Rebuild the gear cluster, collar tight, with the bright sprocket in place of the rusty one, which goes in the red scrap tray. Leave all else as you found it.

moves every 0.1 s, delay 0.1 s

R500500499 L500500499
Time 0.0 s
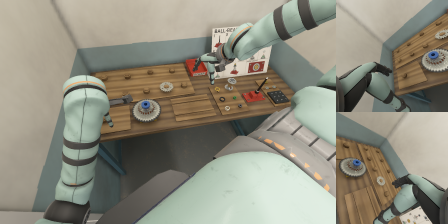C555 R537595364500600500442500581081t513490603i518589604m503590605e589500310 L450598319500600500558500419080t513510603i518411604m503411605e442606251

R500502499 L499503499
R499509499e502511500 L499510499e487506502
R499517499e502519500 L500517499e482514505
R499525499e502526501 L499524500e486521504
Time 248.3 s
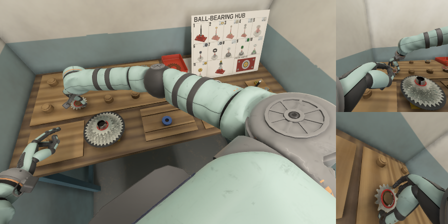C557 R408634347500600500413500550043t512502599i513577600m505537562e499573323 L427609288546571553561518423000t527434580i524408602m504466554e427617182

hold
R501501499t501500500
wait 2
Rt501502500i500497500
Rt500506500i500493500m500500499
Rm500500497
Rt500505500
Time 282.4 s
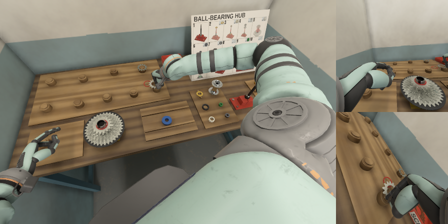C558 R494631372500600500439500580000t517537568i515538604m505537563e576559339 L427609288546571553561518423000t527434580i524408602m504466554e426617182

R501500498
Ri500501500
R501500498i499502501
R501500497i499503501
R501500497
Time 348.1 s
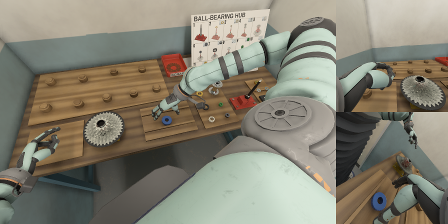C558 R506628329500600500404500473081t513490603i518590604m504589605e588545334 L427608288546571553561518423000t527434580i524408602m504466554e426617182

R501512498t500508501i500491501m500490500
R502520497t500511501i500488501m500488500
R502521497t500512500i500488500m500488500
R501517498t500505500i500497500m500499500
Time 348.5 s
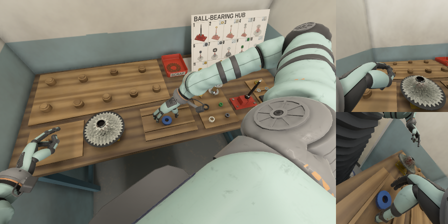C558 R506634328500600500404500473068t513498605i518579605m504579605e587548334 L427608288546571553561518423000t527434580i524408602m504466554e426617182

R501509499t500517500i500489500m500495500
Rt500503500i500498500m500498500
R500500500t500512500i500493500m500495500
Rt500495500i500503500m500499500
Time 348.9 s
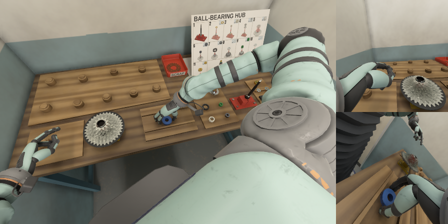C558 R506637328500600500404500473051t513509605i518571605m504574605e587551334 L427608288546571553561518423000t527434580i524408602m504466554e426617182

Rt500502500i500497500m500497500
Rt500505500i500492500m500492500
Rt500509500i500489500m500488500
Rt500510500i500489500m500488500
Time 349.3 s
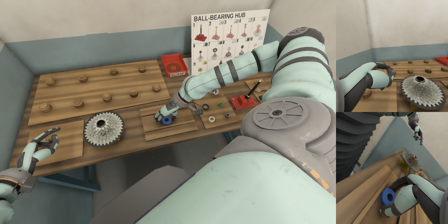C558 R506637328500600500404500473040t513513605i518566606m504567605e587551335 L427608288546571553561518423000t527434580i524408602m504466554e426617182

Rt500501499i500498499m500500499
Rt500507498i500496499m500502499
Rt501513497i499494498m500501499
Rt501514498i499492499m500498500
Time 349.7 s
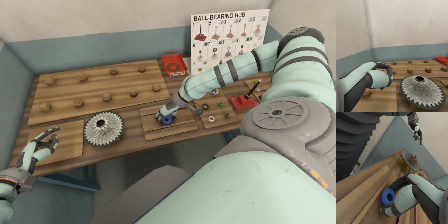C558 R506637328500600500404500473039t513513604i518565605m504566605e587551335 L427608288546571553561518423000t527434580i524408602m504466554e426617182

Rt501514498i499489498m500495499
hold
hold
R498488499
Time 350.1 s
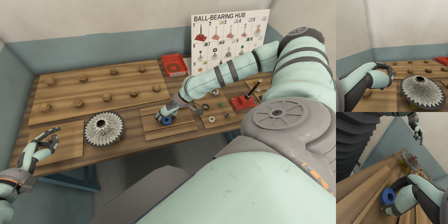C558 R506637328500600500404500473038t513514604i518565605m503565605e587551335 L427608288546571553561518423000t527434580i524408602m504466554e426617182

R494477498500497500500
R479475494500485500500
R463475491500472500500
R455476489500466500500e453505522
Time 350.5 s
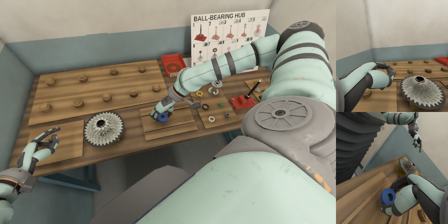C558 R500628327500600500409500458038t513514604i518565605m503565605e584548336 L427608288546571553561518423000t527434580i524408602m504466554e426617182

R453476488500465500500e446506521
R453476487500465500500e441507517
R453477487500465500500
R457482489500464500500
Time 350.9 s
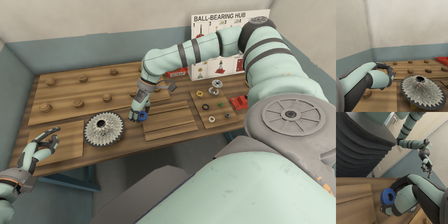C558 R479618322500600500444500417038t513514604i518565605m503565605e562551345 L427609288546571553561518423000t527434580i524408602m504466554e426617182

R462488490500464500500
R468492491500464500500
R473496492501463500500
R476498493501463500500
